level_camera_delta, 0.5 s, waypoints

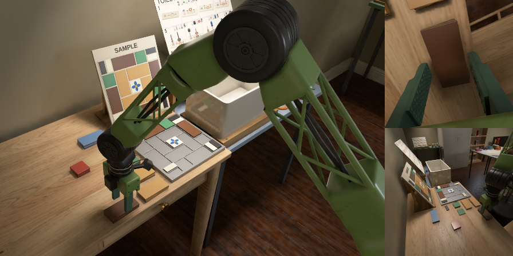R -123 855 720, 0 100 0, 69 0 -72, 50. Base. Camera 890, 6 61 79, 100 -10 0

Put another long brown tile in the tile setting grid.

R500514501500500500503 B501500500
